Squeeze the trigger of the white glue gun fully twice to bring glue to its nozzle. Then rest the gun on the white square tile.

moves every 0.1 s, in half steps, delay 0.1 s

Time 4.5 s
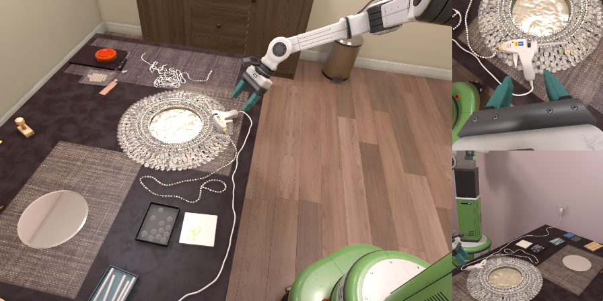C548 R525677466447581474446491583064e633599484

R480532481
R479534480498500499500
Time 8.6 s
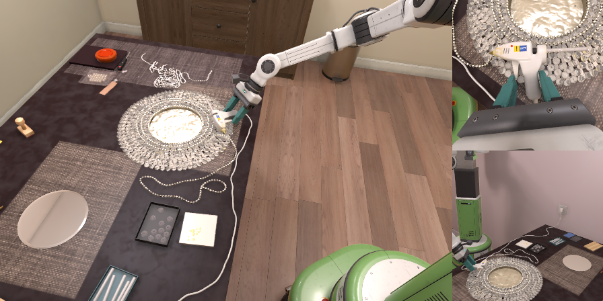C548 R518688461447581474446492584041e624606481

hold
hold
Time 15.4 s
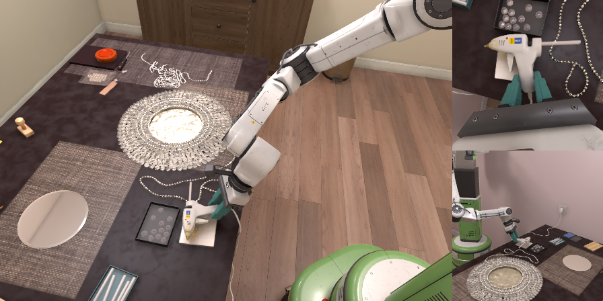C548 R506685360454588489479502598029e566618442

hold
hold
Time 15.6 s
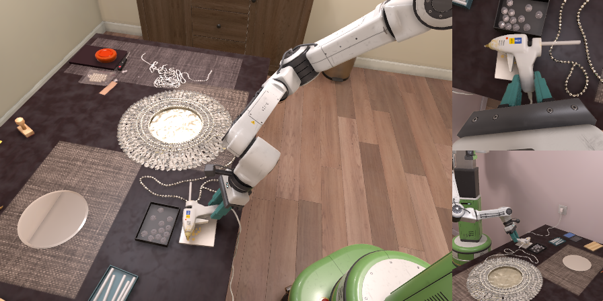C548 R506685360454588489479502598029e566618442

hold
hold
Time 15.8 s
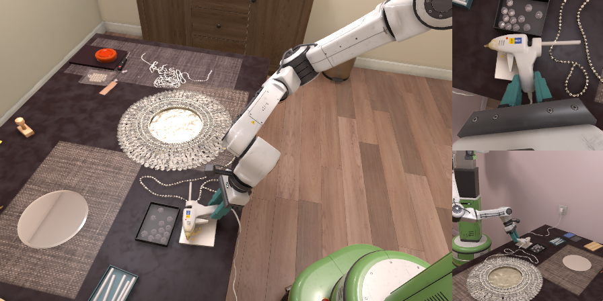C548 R506685360454588489479502598029e566618442

R502508501
R502518501
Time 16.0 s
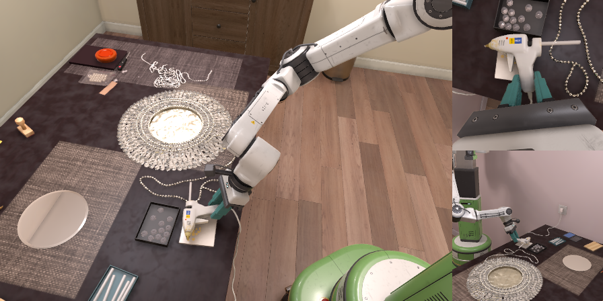C548 R506686360454588489479502598029e566618442

R500522500
R500518500
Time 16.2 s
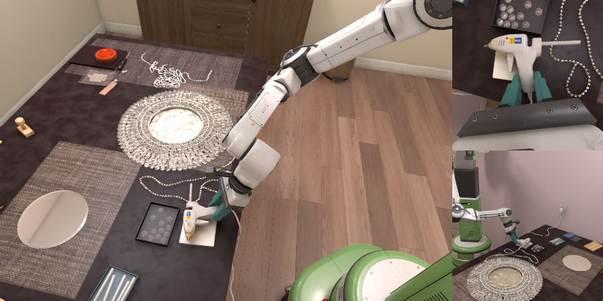C548 R507688360454588489479502598029e566619441

R500514500
R500510500
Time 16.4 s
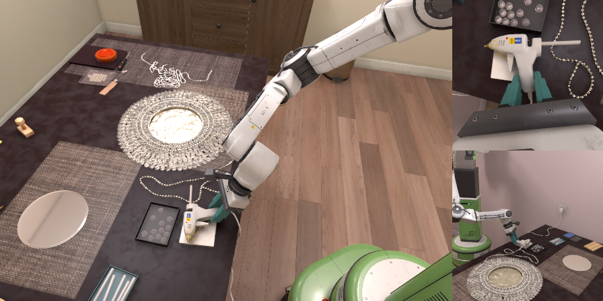C548 R507690360454588489479502598029e567620441

R500504500500500500500
R500500500
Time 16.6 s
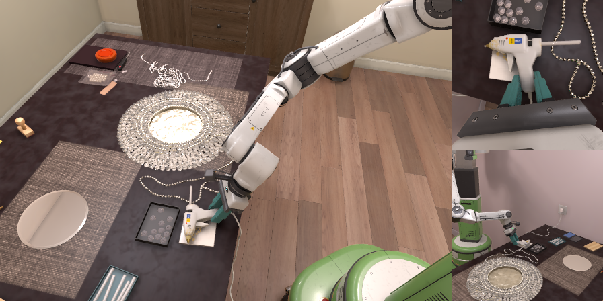C548 R507691360455588489479502598029e567620441

hold
hold
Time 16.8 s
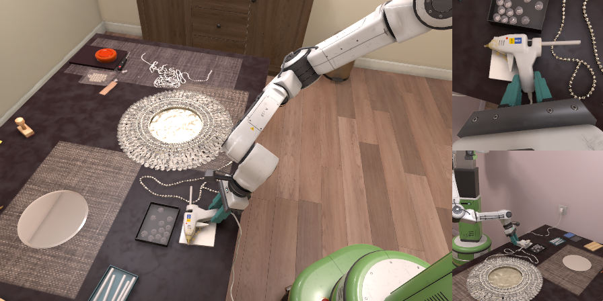C548 R506691360455588489479502598029e567620441

R500500500500500500518
hold
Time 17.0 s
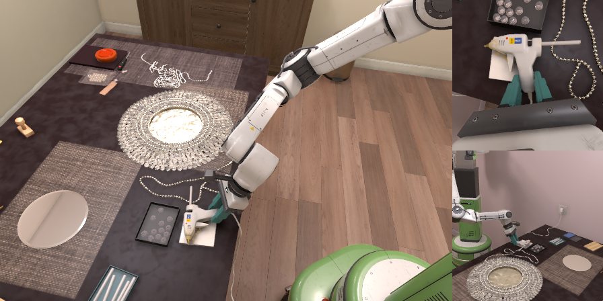C548 R506691360455588489479502598029e567620441

hold
hold
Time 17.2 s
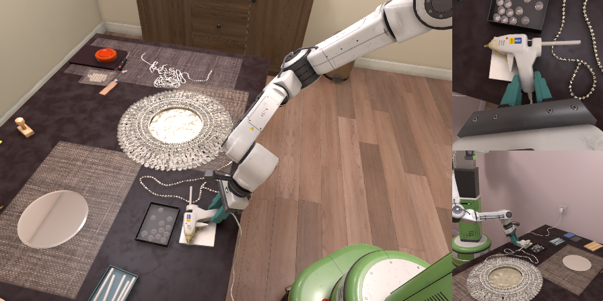C548 R506691360455588489479502598029e567620441

hold
hold
